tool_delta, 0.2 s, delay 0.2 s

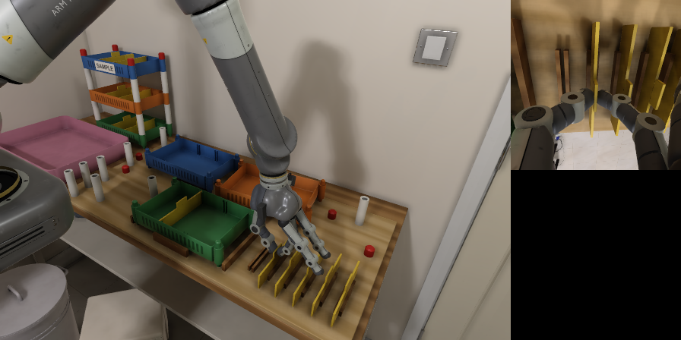R 69 544 580, 10 99 -6, 84 -12 -52, 0, tips 0 -13 175, 30 108 170, 0 9 178, -30 115 165. Camera 1422, 1 50 87, 100 -3 0

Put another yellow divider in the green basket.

R500502485500500500501t500506498i500502499m500491496r500487509
